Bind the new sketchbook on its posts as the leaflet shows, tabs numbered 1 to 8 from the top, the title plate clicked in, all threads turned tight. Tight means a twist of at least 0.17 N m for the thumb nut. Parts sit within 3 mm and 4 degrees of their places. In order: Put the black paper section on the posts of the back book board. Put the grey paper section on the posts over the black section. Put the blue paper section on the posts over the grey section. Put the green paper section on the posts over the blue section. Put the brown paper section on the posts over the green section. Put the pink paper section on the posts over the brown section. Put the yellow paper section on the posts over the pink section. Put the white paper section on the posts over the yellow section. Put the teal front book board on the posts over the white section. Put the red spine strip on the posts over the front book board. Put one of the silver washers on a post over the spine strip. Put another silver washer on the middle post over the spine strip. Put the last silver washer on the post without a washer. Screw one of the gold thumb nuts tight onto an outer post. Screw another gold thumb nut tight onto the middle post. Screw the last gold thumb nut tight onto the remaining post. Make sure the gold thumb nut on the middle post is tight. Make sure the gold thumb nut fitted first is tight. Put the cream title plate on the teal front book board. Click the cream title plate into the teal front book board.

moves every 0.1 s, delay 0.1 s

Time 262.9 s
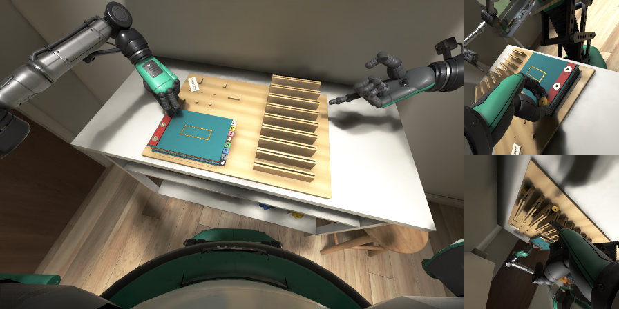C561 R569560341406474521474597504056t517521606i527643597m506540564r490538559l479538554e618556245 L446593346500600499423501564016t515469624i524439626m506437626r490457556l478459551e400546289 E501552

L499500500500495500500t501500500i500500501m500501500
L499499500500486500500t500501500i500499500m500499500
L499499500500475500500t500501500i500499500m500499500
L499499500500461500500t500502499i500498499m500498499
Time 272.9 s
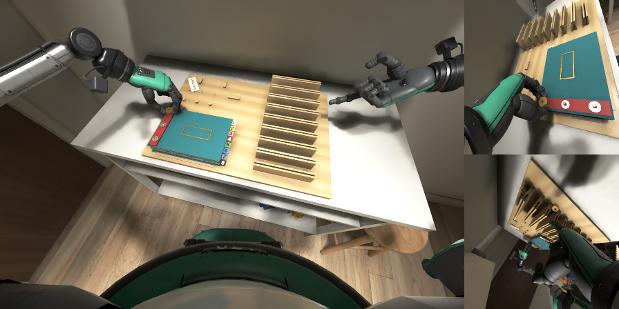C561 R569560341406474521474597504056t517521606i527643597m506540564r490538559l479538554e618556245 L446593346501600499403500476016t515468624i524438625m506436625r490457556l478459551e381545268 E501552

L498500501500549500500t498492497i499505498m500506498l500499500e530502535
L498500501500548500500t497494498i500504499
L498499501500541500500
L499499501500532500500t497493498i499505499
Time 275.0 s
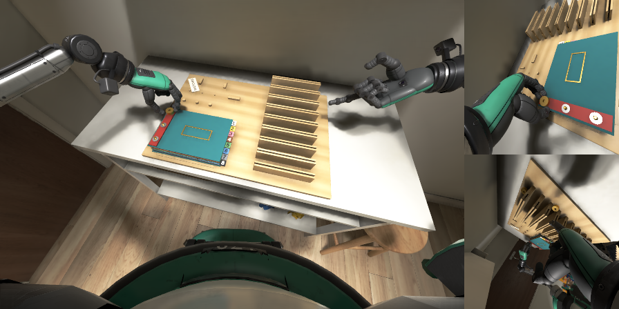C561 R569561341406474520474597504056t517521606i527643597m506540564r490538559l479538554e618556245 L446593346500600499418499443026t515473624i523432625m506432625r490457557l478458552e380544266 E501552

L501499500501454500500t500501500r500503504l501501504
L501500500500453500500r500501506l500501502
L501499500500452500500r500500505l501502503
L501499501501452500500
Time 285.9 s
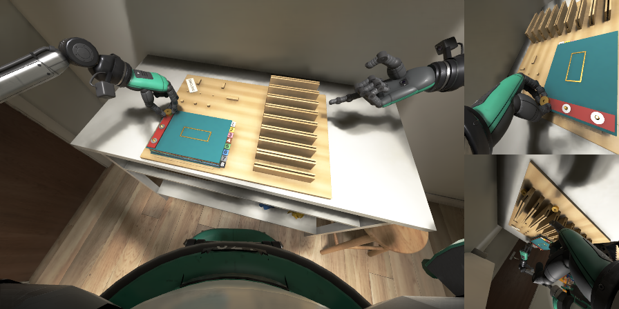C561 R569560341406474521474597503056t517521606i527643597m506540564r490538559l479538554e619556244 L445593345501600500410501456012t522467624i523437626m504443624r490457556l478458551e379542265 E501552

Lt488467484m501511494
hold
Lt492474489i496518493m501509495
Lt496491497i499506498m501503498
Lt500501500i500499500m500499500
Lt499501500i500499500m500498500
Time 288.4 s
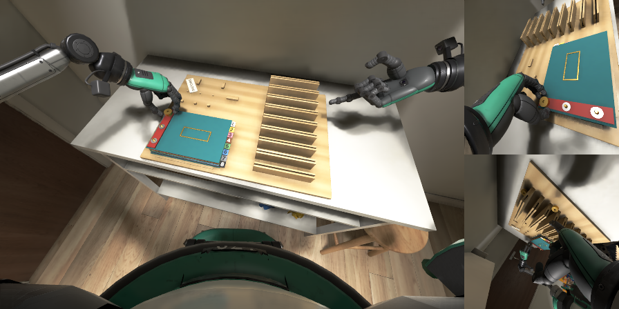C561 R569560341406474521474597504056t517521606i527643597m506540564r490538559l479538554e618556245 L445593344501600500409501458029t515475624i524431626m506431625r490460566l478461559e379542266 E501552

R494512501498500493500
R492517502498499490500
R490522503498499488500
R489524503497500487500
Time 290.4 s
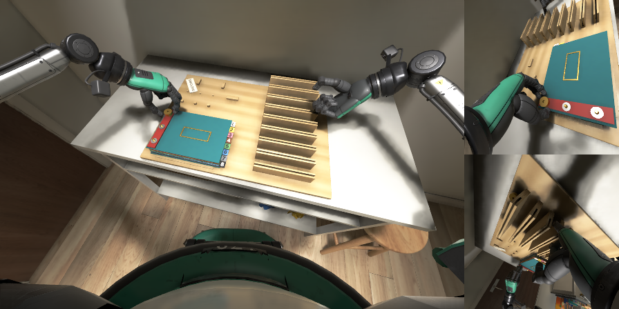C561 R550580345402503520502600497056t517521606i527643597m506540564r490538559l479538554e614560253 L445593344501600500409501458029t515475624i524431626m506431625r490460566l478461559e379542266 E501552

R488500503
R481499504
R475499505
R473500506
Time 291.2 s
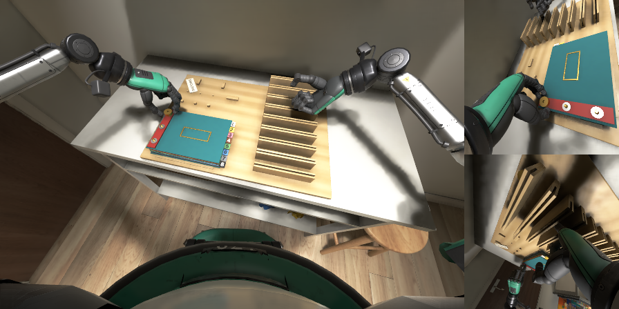C561 R533581349402503520502600497056t517521606i527643597m506540564r490538559l479538554e607565261 L445593344501600500409501458029t515475624i524431626m506431625r490460566l478461559e379542266 E501552

R474499506
R474500506
R473500506
R473499506
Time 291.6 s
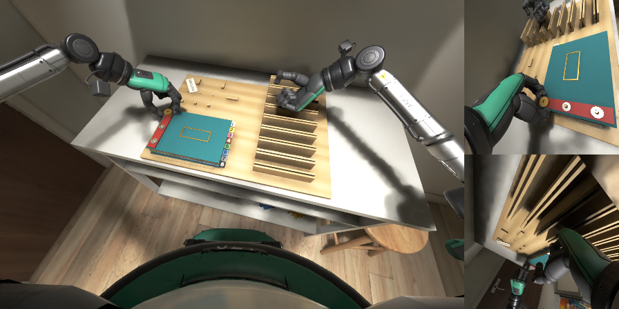C561 R521581352402503520502600497056t517521606i527643597m506540564r490538559l479538554e602567267 L445593344501600500409501458029t515475624i524431626m506431625r490460566l478461559e379542266 E501552

R474499506
R478498505
R482496503
R494488501501500502500
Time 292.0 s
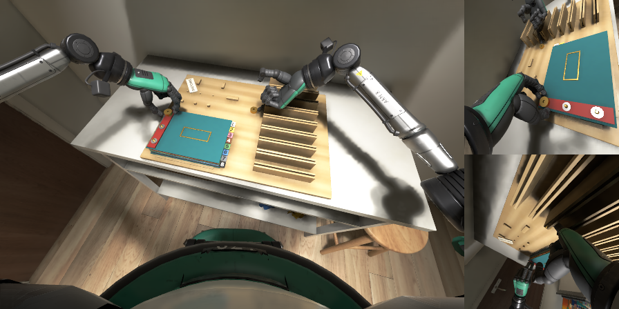C561 R511580354402503520502600497056t517521606i527643597m506540564r490538559l479538554e597568272 L445593344501600500409501458029t515475624i524431626m506431625r490460566l478461559e379542266 E501552

R507480498501500506500
R516472496502500511500
R521467495503500514500
R525465496503500516500
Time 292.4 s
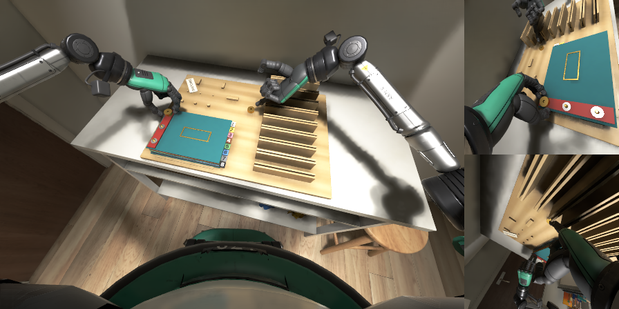C561 R514570353402492520491600499056t517521606i527643597m506540564r490538559l479538554e600568268 L445593344501600500409501458029t515475624i524431626m506431625r490460566l478461559e379542266 E501552

R529468497502501515500
R538479500499504511500
R547490504496506506500
R553497506494506503500
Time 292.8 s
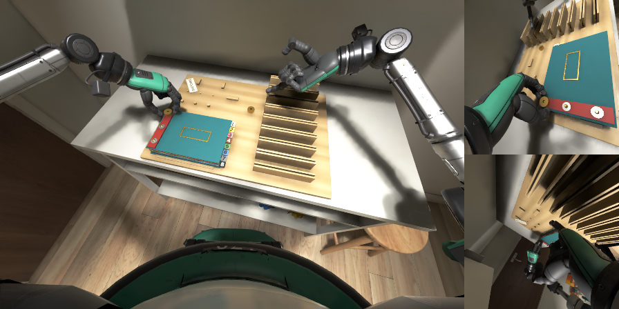C561 R529559353406474524474597500056t517521606i527643597m506540564r490538559l479538554e606567262 L445593344501600500409501458029t515475624i524431626m506431625r490460566l478461559e379542266 E501552

R553498506493506502500
R553499506492506502500
R553499506492506502500
R552499507492507502500
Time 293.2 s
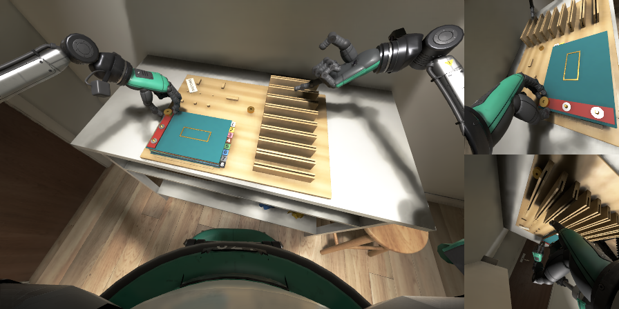C561 R551558356410475535471595492056t517521606i527643597m506540564r490538559l479538554e611562258 L445593344501600500409501458029t515475624i524431626m506431625r490460566l478461559e379542266 E501552

R551499508492508501500
R545504514490509500500
R537509521489510499500
R524514528487511497500
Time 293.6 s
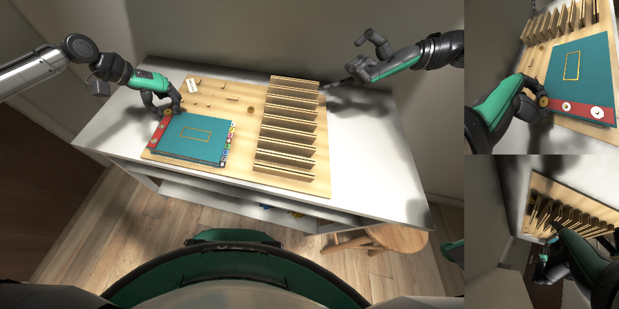C561 R572559362415480549468593484056t517521606i527643597m506540564r490538559l479538554e612558260 L445593345501600500409501458029t515475624i524431626m506431625r490460566l478461559e379542266 E501552

R514517532487512495500
R509518533487513494500
R507518532487513494500
R502519527487512492500
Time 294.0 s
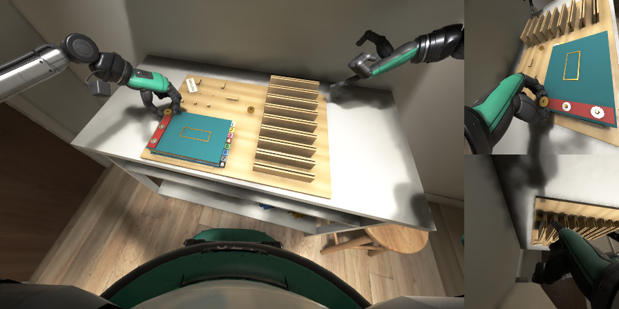C561 R579567376424496565471591471056t517521606i527643597m506540564r490538559l479538554e607555270 L445593344501600500409501458029t515475624i524431626m506431625r490460566l478461559e379542266 E501552

R494520521488510490500
R488519515490508488500
R485518511492507488500
R488513507494505491500
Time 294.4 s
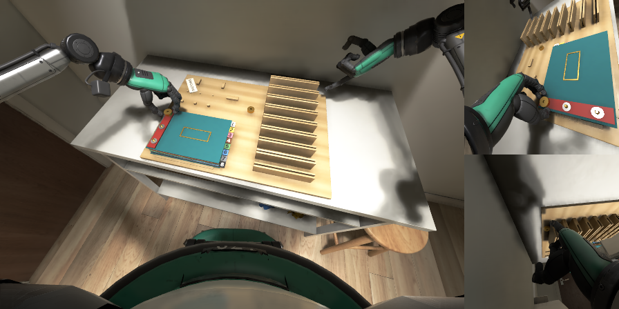C561 R577576384434517573479589460056t517521606i527643597m506540564r490538559l479538554e603553276 L445593344501600500409501458029t515475624i524431626m506431625r490460566l478461559e379542266 E501552

R492508504496503495500
R497503502498501497500
hold
R500500499500500500500
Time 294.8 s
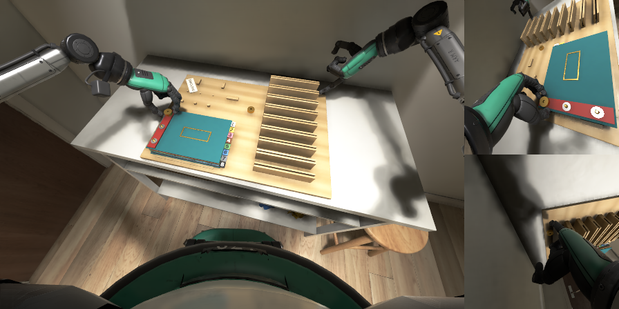C561 R574580386439526575484589457056t517521606i527643597m506540564r490538559l479538554e602552278 L445593344501600500409501458029t515475624i524431626m506431625r490460566l478461559e379542266 E501552

hold
hold
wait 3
R497501501
R493504502
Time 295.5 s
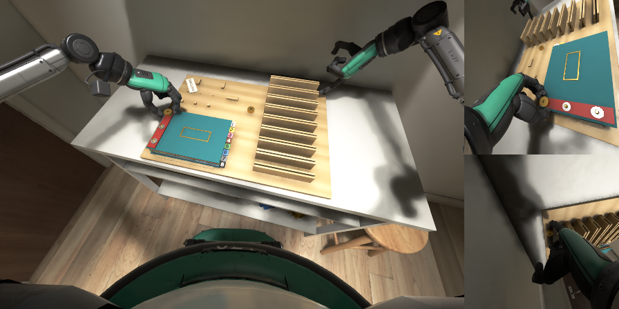C561 R574580386439526575484589457056t517521606i527643597m506540564r490538559l479538554e602552278 L445593344501600500409501458029t515475624i524431626m506431625r490460566l478461559e379542266 E501552

R487507505500500501500
R483509506
R480507506500500501500
R480504505
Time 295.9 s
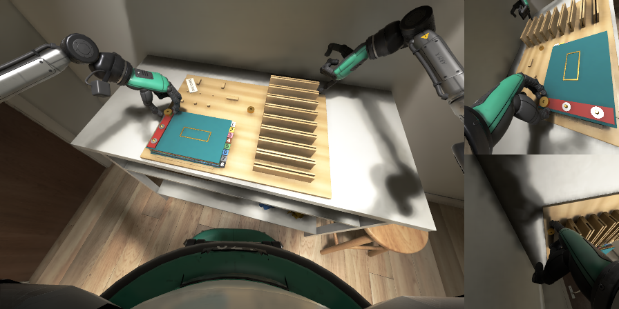C561 R568583388438525575483589457056t517521606i527643597m506540564r490538559l479538554e599554280 L445593344501600500409501458029t515475624i524431626m506431625r490460566l478461559e379542266 E501552

R482501504
R483499504
R483499504
R484499504i500500499
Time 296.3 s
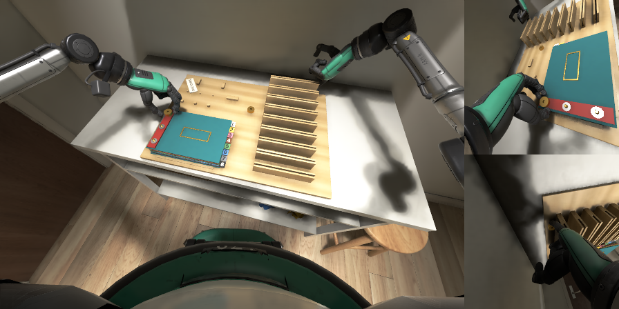C561 R561584390438525575483588456056t517521606i527643597m506540564r490538559l479538554e597554281 L445593344501600500409501458029t515475624i524431626m506431625r490460566l478461559e379542266 E501552

R484499503
R484499503
R487500503i499501500
R491500502i499499502
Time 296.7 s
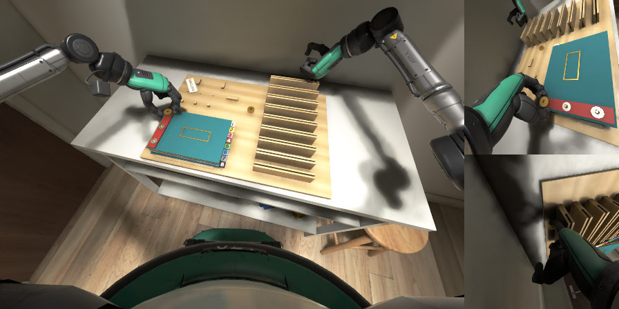C561 R554584391438525575483589457056t517521606i527643596m506540564r490538559l479538554e594555283 L445593344501600500409501458029t515475624i524431626m506431625r490460566l478461559e379542266 E501552

R495500501i499499502
Ri498499501
hold
Ri500500499
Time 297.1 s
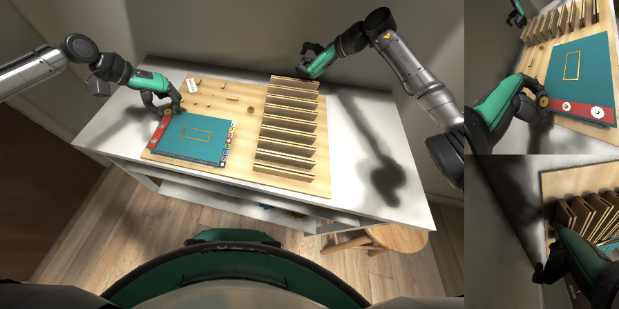C561 R552584392438525575483588457056t517521606i526643598m506540564r490538559l479538554e593555284 L445593344501600500409501458029t515475624i524431626m506431625r490460566l478461559e379542266 E501552

hold
hold
hold
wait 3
R494499501
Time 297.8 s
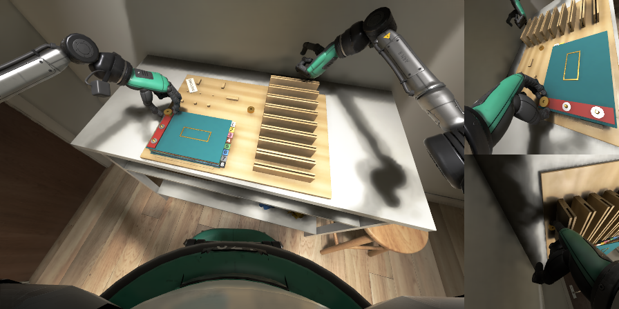C561 R552584392438525575483588457056t517521606i526643597m506540564r490538559l479538554e593555284 L445593344501600500409501458029t515475624i524431626m506431625r490460566l478461559e379542266 E501552

R487499503
R479499504i501500500
R475500505
R473500505i500499502
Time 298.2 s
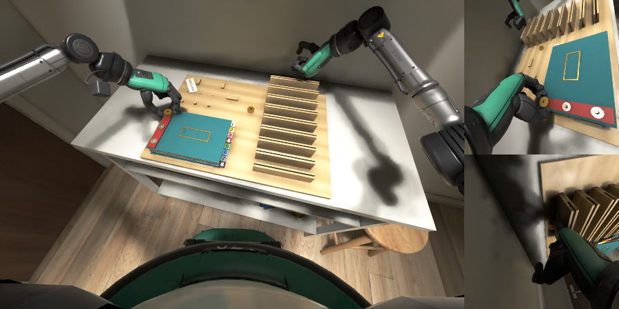C561 R546584393438525575483589457056t517521606i527643596m506540564r490538559l479538554e590555286 L445593344501600500409501458029t515475624i524431626m506431625r490460566l478461559e379542266 E501552

R473500505i499500501
R474499505i499499502
R474499504i499501500
R476500503i499501499
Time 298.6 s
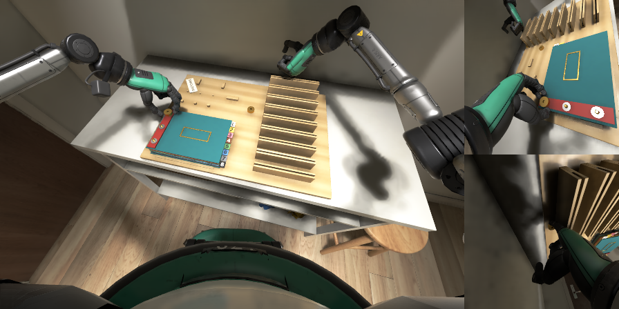C561 R535584395438525575483588457056t517521606i527643598m506540564r490538559l479538554e585555289 L445593344501600500409501458029t515475624i524431626m506431625r490460566l478461559e379542266 E501552

R478500503
R479499503i500502497
R480499503i501502497
R485496502i501504494
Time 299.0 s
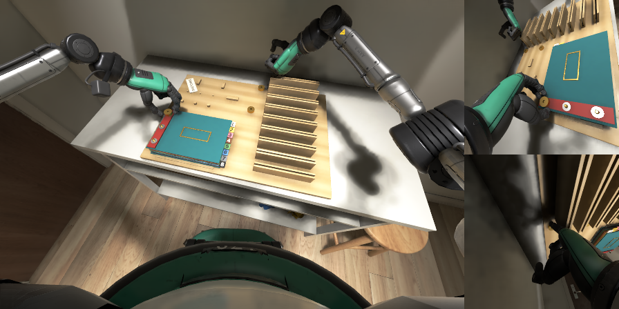C561 R525584397438525575483588457055t517521606i526643598m506540564r490538559l479538554e580555292 L445593344501600500409501458029t515475624i524431626m506431625r490460566l478461559e379542266 E501552

R491493501500500501500i501505493
R500488500501500505500i500503495e500503498
R506483499503500509500i500504495
R509481497504500514500
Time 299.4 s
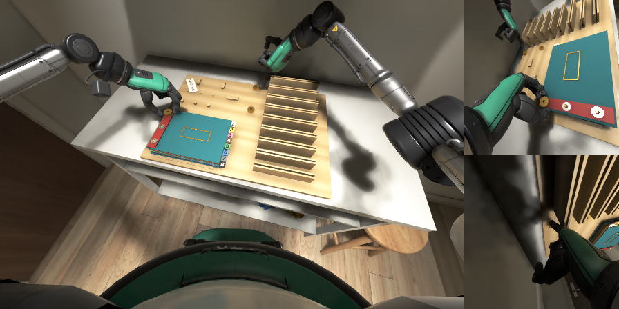C561 R523580397437521575479588457056t517521606i527644596m506540564r490538559l479538554e580555291 L445593344501600500409501458029t515475624i524431626m506431625r490460566l478461559e379542266 E501552

R509479497505500517500i500501498
R508479496505500518500i500500499
R507478494506500518500i498500499
R503479484508496513500i499497503
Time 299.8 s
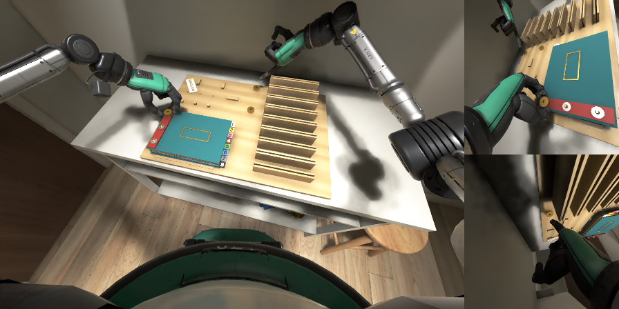C561 R526570396435501576458583463057t517521606i527646593m506540564r490538559l479538554e584560287 L445593344501600500409501458029t515475624i524431626m506431625r490460566l478461559e379542266 E501552

R499482472511493507500
R495485463514490502500i500498503
R494488458515489499500
R503489455513489498500
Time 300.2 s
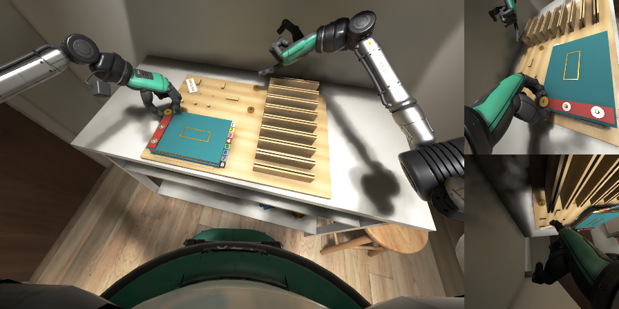C561 R525563383428483567454585472056t517521606i526643597m506540564r490538559l479538554e592567277 L445593345501600500409501458029t515475624i524431626m506431625r490460566l478461559e379542266 E501552

R515490454511490497500
R526491455509492497500
R533493458507494498500
R537493460506495498500e525497462
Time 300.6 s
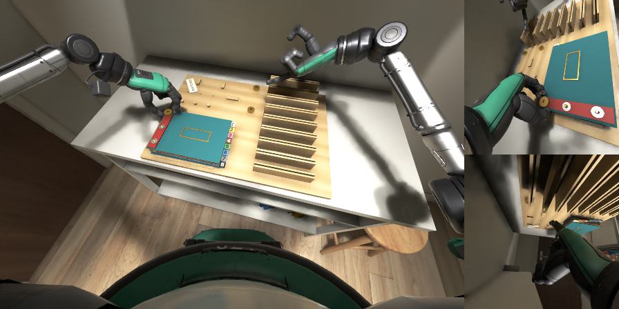C561 R532558364420477555461590480056t517521606i526643597m506540564r490538559l479538554e605567262 L445593345501600500409501458029t515475624i524431626m506431625r490460566l478461559e379542266 E501552

R538493460505495498500
R538494460505495499500
R537494460505495499500
R537493461506495498500
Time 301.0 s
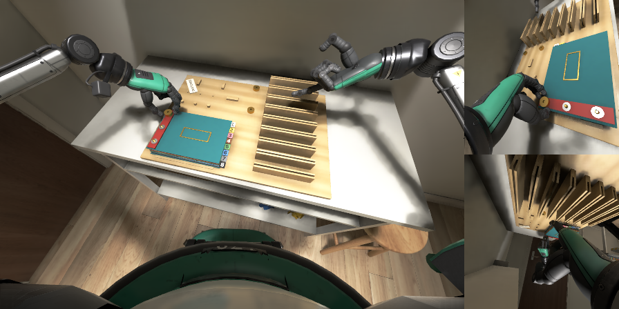C561 R547556347416475548464592485056t517521606i526643597m506540564r490538559l479538554e614564245 L445593345501600500409501458029t515475624i524431626m506431625r490460566l478461559e379542266 E501552

R538493461506495498500
R538494460505495498500e504500464
R537494460505495498500
R536494463505495499500
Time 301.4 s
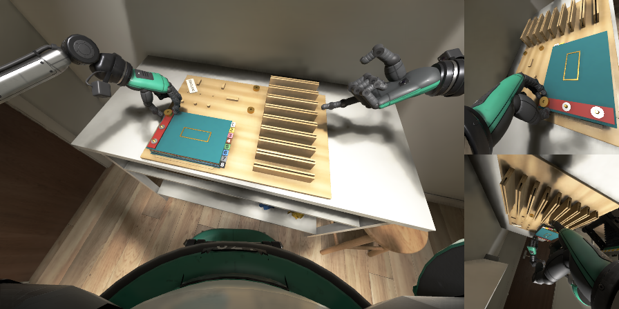C561 R563553330412474540468594490056t517521606i526643597m506540564r490538559l479538554e617562229 L445593345501600500409501458029t515475624i524431626m506431625r490460566l478461559e379542266 E501552

R532494467504496499500
R524496476503497499500
R515498485502498500500
R508499493
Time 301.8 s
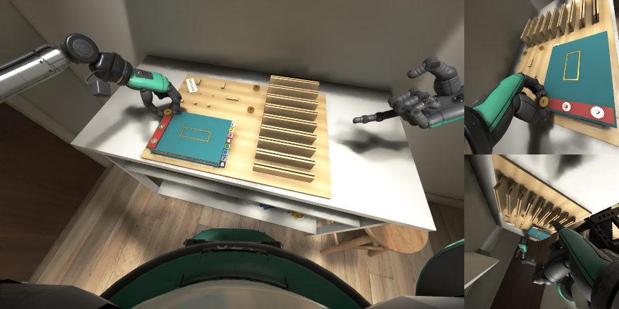C561 R574550318410474534470595493056t517521606i526643597m506540564r490538559l479538554e615565222 L445593345501600500409501458029t515475624i524431626m506431625r490460566l478461559e379542266 E501552

hold
hold
hold
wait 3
Lt500505501i500495500m500495500
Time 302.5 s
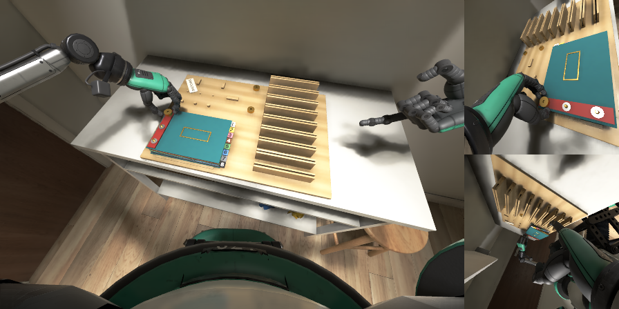C561 R575550317410473533469595493056t517521606i526643597m506540564r490538559l479538554e615566222 L445593344501600500409501458029t515475624i524431626m506431625r490460566l478461559e379542266 E501552

hold
Lt500504500
hold
hold
hold
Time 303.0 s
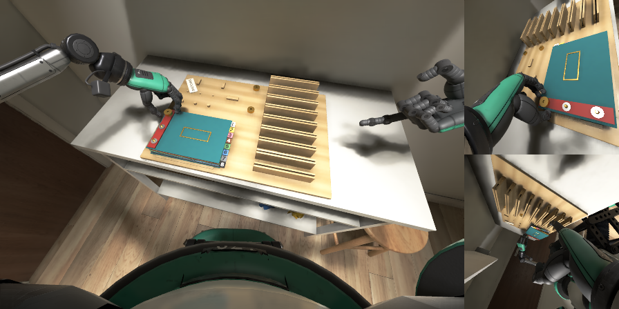C561 R575550317410473533469595493056t517521606i526643597m506540564r490538559l479538554e615566222 L445593344501600500409501458038t515480624i524427626m506427625r490460566l478461559e379542266 E501552

L500496500
L500490500
L508486501500498500500
L523488504500493500500
L539494507500489500500e512501519
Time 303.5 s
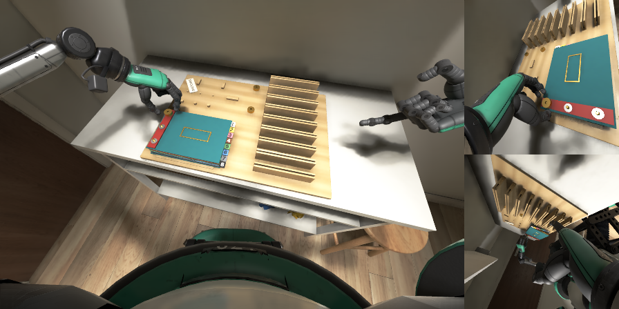C561 R575550317410473533469595493056t517521606i526643597m506540564r490538559l479538554e615566222 L448589345501600500410501456038t515480624i524427626m506427625r490460566l478461559e380542268 E501552

L549502509500486500500e518504525
L554505510500485500500e523507528
L556506510501485500500e528509530
L556505510501484500500e532509531
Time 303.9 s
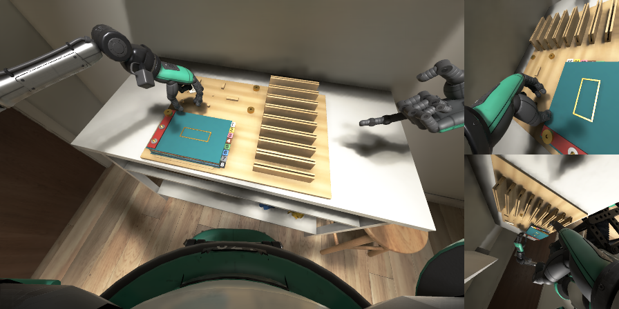C561 R575550317410473533469595493056t517521606i526643597m506540564r490538559l479538554e615566222 L468590349501600499421500439038t515480624i524426626m506427625r490460566l478461559e389545279 E501552

L556505510501484500500e537509531
L555506510501484500500e541509530
L555508510501485500500
L553510509501485500500
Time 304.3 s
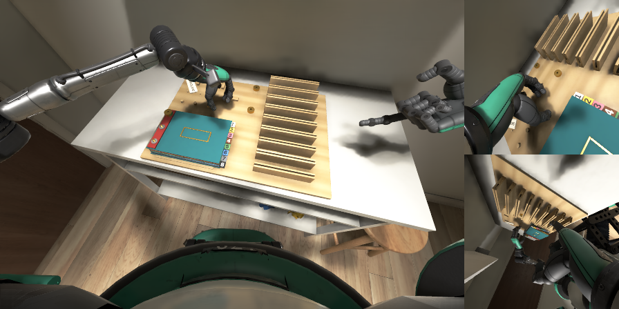C561 R575550317410473533469595493056t517521606i526643597m506540564r490538559l479538554e615566222 L492592353501600500436500423038t515480624i524426626m506427625r490460566l478461559e406548292 E501552

L550512508501486500500
L539513506500488500500
L523512504500492500500
L509509502501496500500
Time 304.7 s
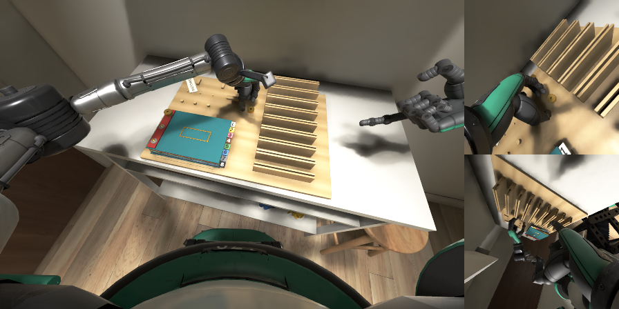C561 R575550317410473533469595493056t517521606i526643597m506540564r490538559l479538554e614566222 L510597357501600499452500413038t515480624i524426626m506426625r490460566l478461559e422552298 E501552

L502505500501498500500
hold
hold
hold
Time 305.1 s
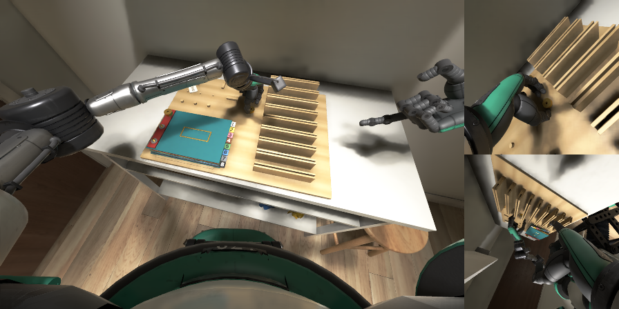C561 R575550317410473533469595493056t517521606i526643597m506540564r490538559l479538554e615566222 L512599357501600500454501411038t515480624i524426626m506426625r490460566l478461559e423553298 E501552

hold
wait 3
L500502501
L500505501
L500508501
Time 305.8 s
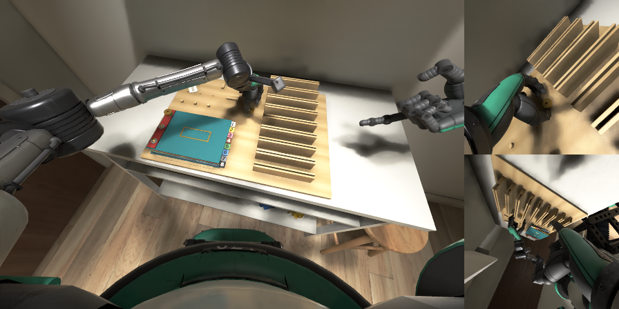C561 R575550317410473533469595493056t517521606i526643597m506540564r490538559l479538554e615566222 L512600357501600500454501411038t515480624i524426626m506426625r490460566l478461559e423553297 E501552

L500508500
L500507500
L500505500
hold
